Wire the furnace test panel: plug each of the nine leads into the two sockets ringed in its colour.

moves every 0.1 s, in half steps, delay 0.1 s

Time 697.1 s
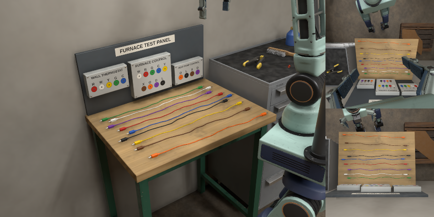C529 R546573561500600500431500428138e598526494

hold
B502502497
B506508489
B511515478
B516521468
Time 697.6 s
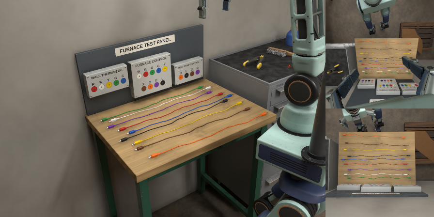C529 R545573562500600500429500430138e595526494

B521526461
B524530456
B524531454
B523530455
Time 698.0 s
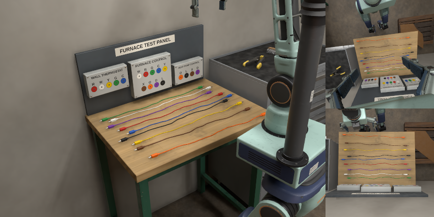C529 R540573569500600500420500440138e581526494

B522528458
B519523465
B514517474
B508511483
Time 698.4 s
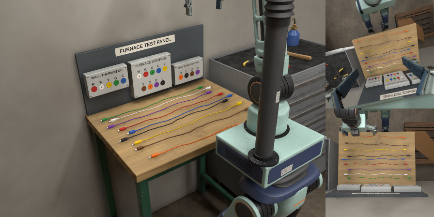C529 R537573575500600500414500449138e570526496

hold
hold
hold
hold
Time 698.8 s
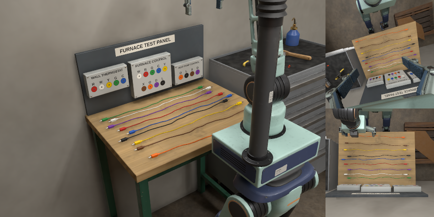C529 R538573575500600500413500450138e569526496

hold
hold
R497504501500498500460
R479520499502494501460
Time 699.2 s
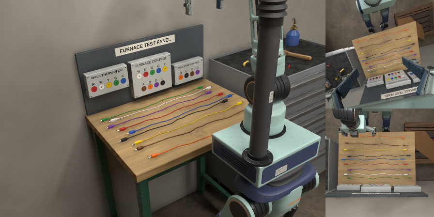C529 R538573575500600500414500449138e569526496

R460538497505486503460
R440556495507480504460
R430564496508476507460
R425570497509472508460
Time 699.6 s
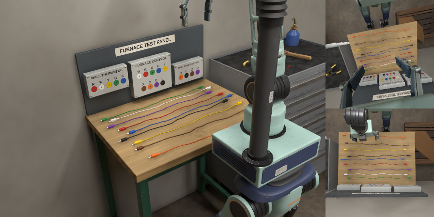C529 R525585574497600504422500438092e568526494

R425570497509470508460
R424572494510468511460
R424570494509468512460
R426568495507466511473
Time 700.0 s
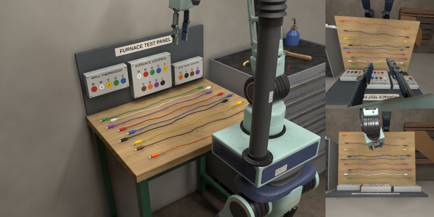C529 R509601574488599509439500421034e567526495

R426570495507466511500
R428570496506468513500
R429568495506466513500
R429566497505466515500
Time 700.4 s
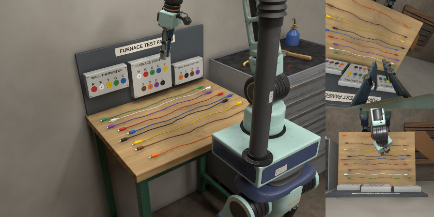C529 R493616573478597509461500408021e562528499

R430566496505466515500
R430566496503468514500
R430568496503466514500
R429568497502466515500
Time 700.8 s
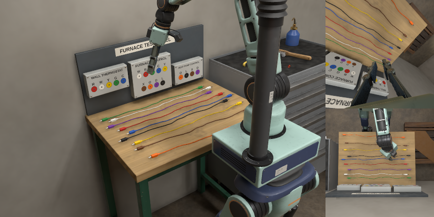C529 R477631572467594505486500401021e555531508

R430566496501468514500
R429568495501468514500
R429570497500468516500
R428572496498466515500
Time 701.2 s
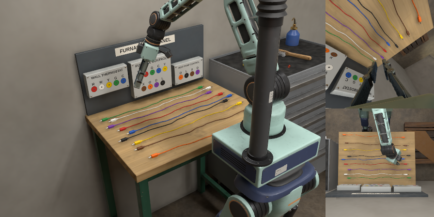C529 R461647570457590495511500401021e548540522

R428574496496468514500
R426574495496470514500
R429572497497472512500
R430576496497472512500
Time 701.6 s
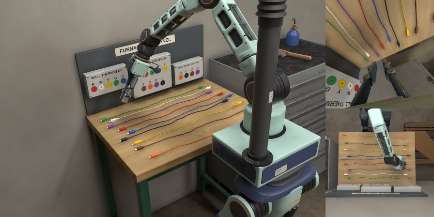C529 R446663569452586482534499406021e539556539

R435576496497474512500
R450568498497480510500
R463554499499488506500
R482530499
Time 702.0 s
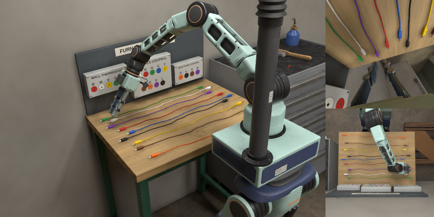C529 R434678569450582472549500413021e531573548

hold
hold
R499498502500500500500
R499500502
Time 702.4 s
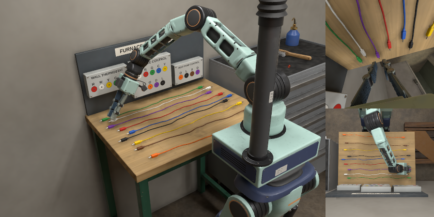C529 R433679569450582472549500413021e531574548

hold
hold
hold
R499518502
R499538502
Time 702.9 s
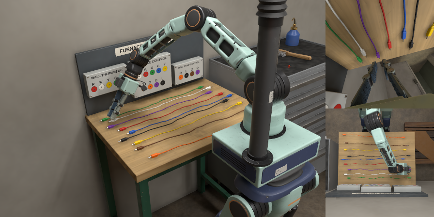C529 R433679569450582472549500413021e530575549

R497548501500498500500
R497542501
R500534500
R500524500
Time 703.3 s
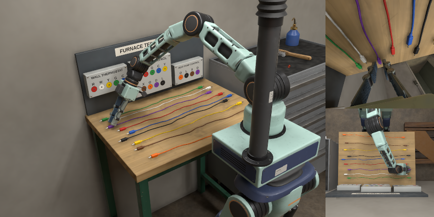C529 R433689569450582471550500413021e529582551

R500512500
hold
hold
R500506500
R500504500500500500490
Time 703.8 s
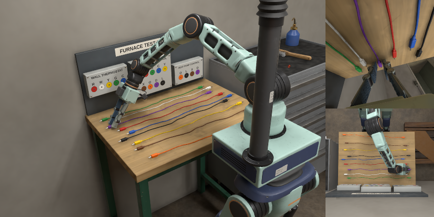C529 R433690569450582471550500413021e529582551

R500504500500500500490
R500504500500500500490
hold
hold
R500504500500500500483
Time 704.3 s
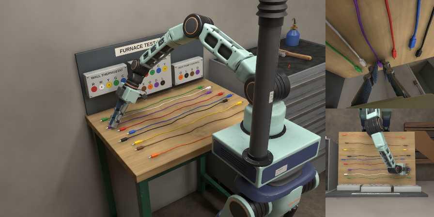C529 R433690569450582471550500413012e529582552

hold
hold
hold
hold
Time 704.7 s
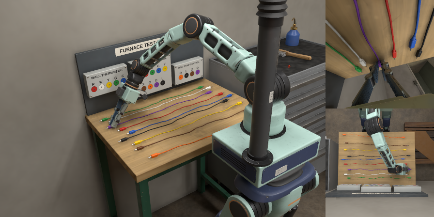C529 R433690569450582471550500413011e529582552

R502498501501502498500
R505474503501506498500
R509442505500510500500
R516418512500520500500e524426472
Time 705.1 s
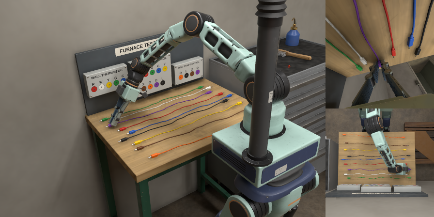C529 R434684569449582474546500411011e531576550

R523412521500532500500
R530416527498538499500
R538430534498536499500
R544446543500536500500
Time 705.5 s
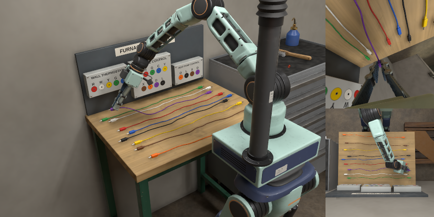C529 R441666575444582488521500402011e539559542

R552462545500536500500
R556474547500536500500
R558480551500538500500
R559486549498538499500
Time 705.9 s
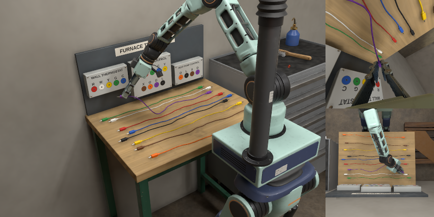C529 R453659586442582505492500400011e547550537

R557492548498536499500
R557496548501536498500
R559498549501538498500
R561498550500538500500
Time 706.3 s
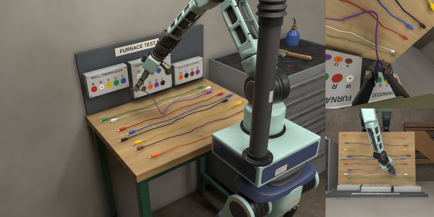C529 R466658597446582520464500407011e551545533

R559500549500536500500
R562504549500536500500
R563504551501538498500
R564508552501538498500
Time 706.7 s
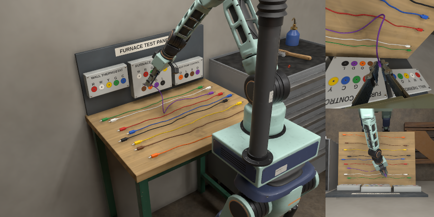C529 R480659608454582535439500421011e552543531

R563514551500536500500
R559532549500536500500
R549550546501536498500
R522558534501530498500
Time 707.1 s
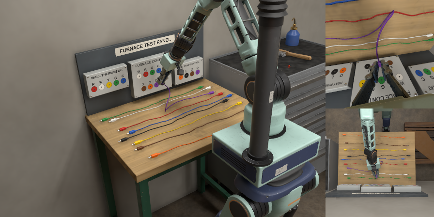C529 R493665619465582546420500440011e548546532

R499556521500522500500
R496536511500514500500
hold
hold
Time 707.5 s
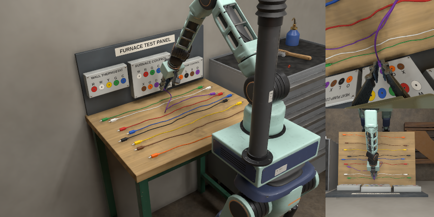C529 R493673622471582550414500450011e542551535

hold
hold
R492500509
R485500517
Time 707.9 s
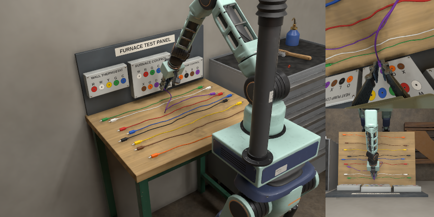C529 R493673622471582550414500450011e541551535

R482500522
R485498521501498498500
R490500517
R492500514
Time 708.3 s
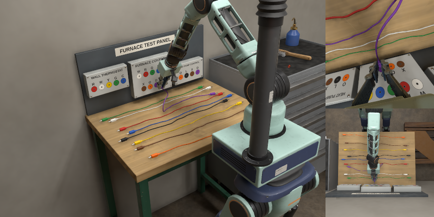C529 R490673627471582549414500449011e536554535

R491500511
R494500510
hold
hold
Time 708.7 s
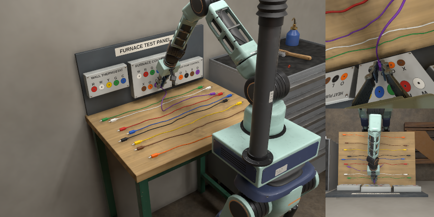C529 R489673628471582549414500449011e535555535

R494500510e493506500
R490500517502500501500e489512503
R485500521503500502500e493512508
R486500524505500503500
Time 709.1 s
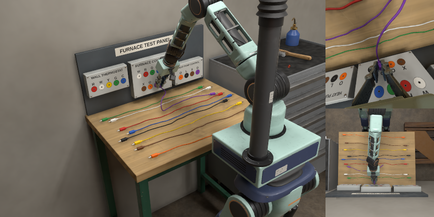C529 R488673630471582549414500449011e533557536

R486500524
hold
hold
hold
R496500507502500501500
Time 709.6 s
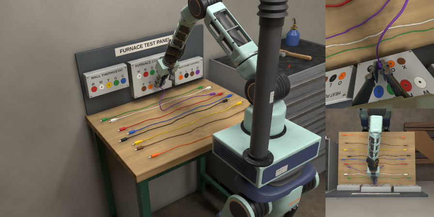C529 R487673631471582549414500449011e533557536

R501500498
R502500497500500500500
hold
hold
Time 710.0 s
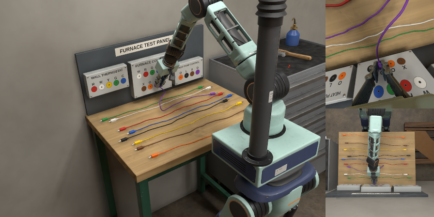C529 R487673631471582549414500449011e533557536

R502500497500500500510
hold
hold
hold
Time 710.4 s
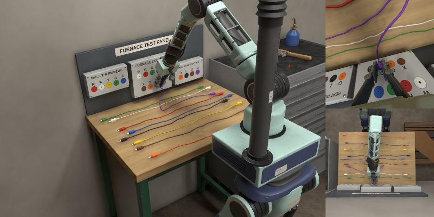C529 R487673630471582549414500449021e534556536

R501496498
R513476487
R526458476500504500500
R540460484500518500500
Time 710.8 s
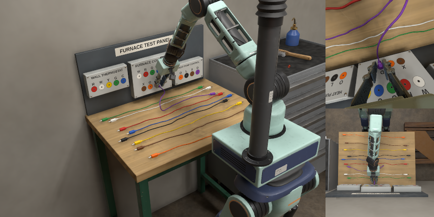C529 R489670628471582549414500449021e536552532

R547478500500530500500
R549492515498536499500
R551500524498538499500
R545504527501538498500
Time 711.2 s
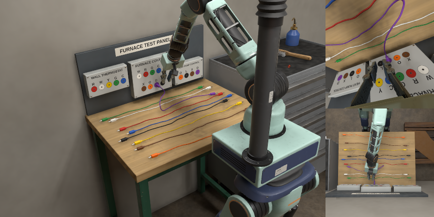C529 R500665629482582554405500469021e527552524

R542506527501538498500
R542506527500538500500
R541506529500538500500
R539504528501538498500
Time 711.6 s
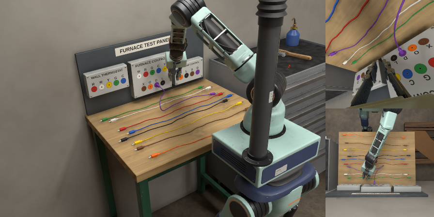C529 R509666635498582557400499498021e514562521

R538504525501538498500
R537506524501538498500
R540508526501538498500
R537508527500536500500
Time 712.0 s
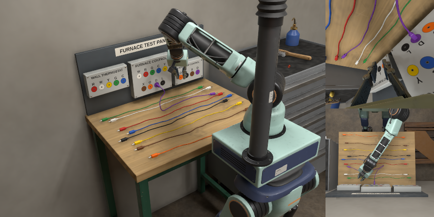C529 R518667641515582555404500526021e504577521

R540508526500538500500e481570524
R538510525501538498500
R538514525503536499500
R542516527502536501500
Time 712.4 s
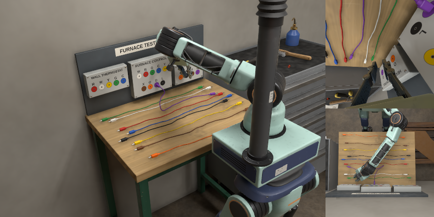C529 R526669646531582548415501553021e502592528

R543518526500538500500
R540524526500538500500
R538530525500536500500
R537534520500530500500
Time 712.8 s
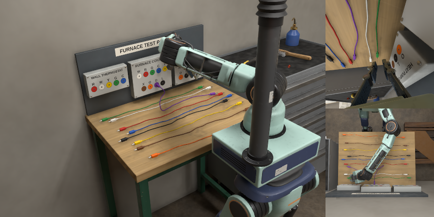C529 R535674652543582538434500575021e508604540

R528532515502520501500
R514518508502510501500
hold
hold
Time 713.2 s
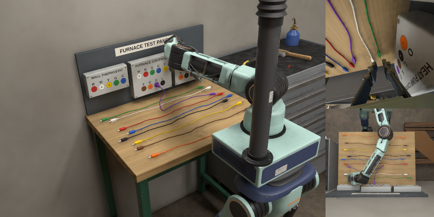C529 R540679655548582532444500583021e512608545

hold
R495518501
R492536502
R495542501
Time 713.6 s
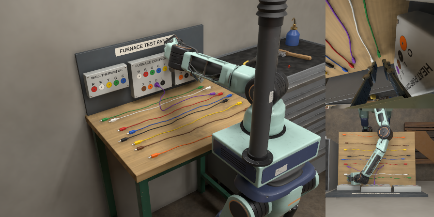C529 R539681655547582532444500583021e512611546

R497540501
R498532499
R500524500
R500514500
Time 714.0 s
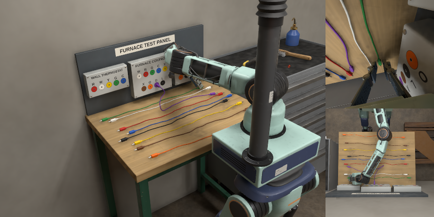C529 R539689655548582532444500583021e512614546

hold
hold
R500504500500500500490
R500504500500500500490
R500504500500500500490
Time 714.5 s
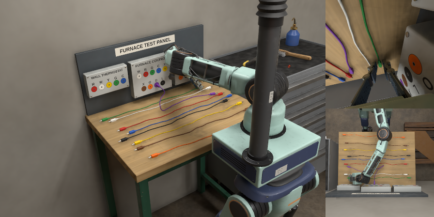C529 R539690655548582532444500583019e512615546

R500504500500500500485
hold
hold
hold
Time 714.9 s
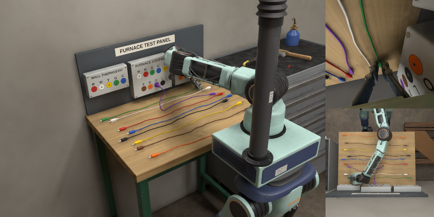C529 R539690655548582533444500583011e512615546

hold
R498488499499498502500
R496462495499494502500e487476487
R493436491500486500500
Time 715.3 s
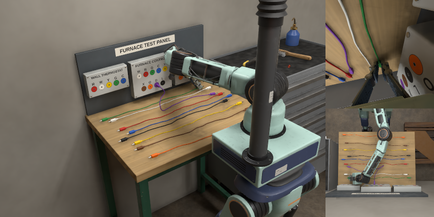C529 R539688655547582533443500582011e511612545

R488424488500474500500
R482422487500466500500
R477426484499464497500
R473436479499464497500
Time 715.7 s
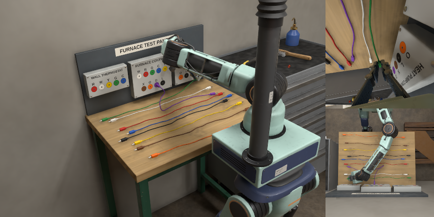C529 R536672652539582542427499568011e505596535

R471446471500464500500e488426446
R470458461500466500500
R467468454498464499500
R467476450498464499500
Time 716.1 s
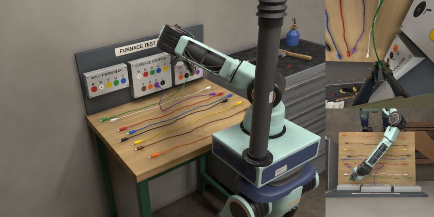C529 R529661645526582552411500546011e504579522

R468480448498464499500
R466484447498464499500
R466490447497464501500
R465492446499464502500
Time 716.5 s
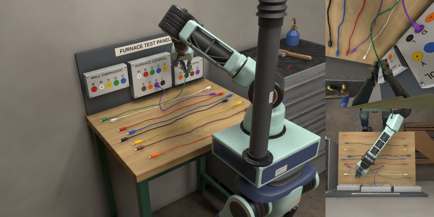C529 R521657633511582556402501519011e511561513

R466492447500464500500
R462494447498464499500
R459496448497464501500
R452496452499464502500
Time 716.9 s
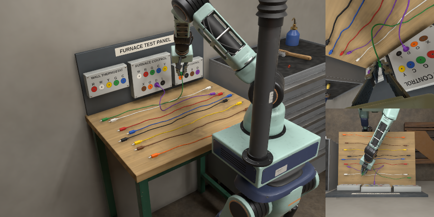C529 R513656622496582557400501492011e524547509

R444494462499464502500
R433494476500462500500
R427496494500464500500
R430496512499468502500
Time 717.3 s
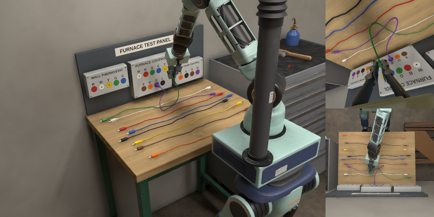C529 R500655615480582554407501464011e533542512

R437498523499474502500
R460500520499484502500
R482500510
R496498502502498501500
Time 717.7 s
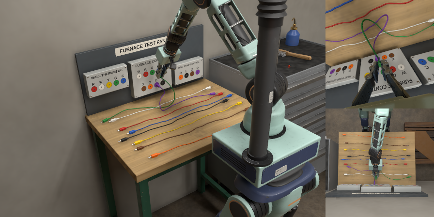C529 R489654619471582549414500450011e534544518

hold
hold
hold
R494500510e487508502
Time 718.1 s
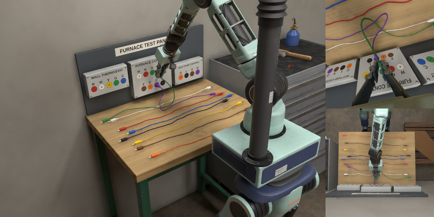C529 R489654619471582550414500449011e534544518

R488500521e480514507
R485502526
R486500524
R489498519
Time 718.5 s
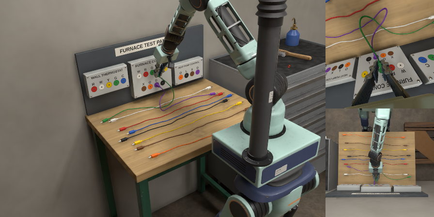C529 R486654623471582549414500449011e530547520

R492498514
R494500510
R494500510
hold
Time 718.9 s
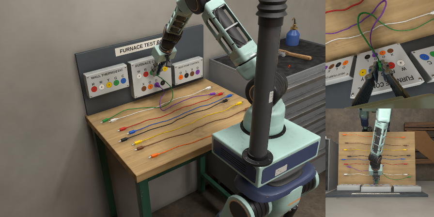C529 R484654626471582549414500449011e529549521

hold
hold
R495500509
R491500515502500501500
